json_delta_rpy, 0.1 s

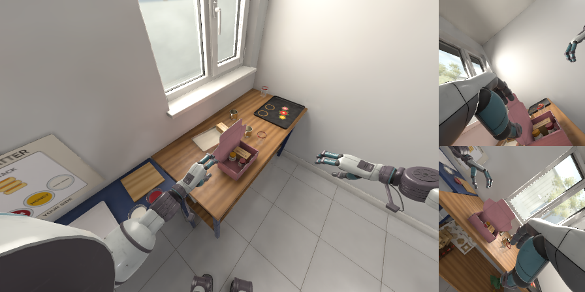R 574 -399 243, 49 20 -85, 36 84 40, 74, tips 21 11 153, 30 105 155, 6 105 154. L 491 122 215, 74 -35 -58, -52 24 -82, 61, tips 21 -17 153, 30 -98 155, 6 -99 155. Base. Head 11 48. Camera 124 16 803, 65 12 -75, 18 -98 0

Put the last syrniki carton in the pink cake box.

{"base": {"forward": 1.0, "left": -4.3, "turn_left": 0.4}}
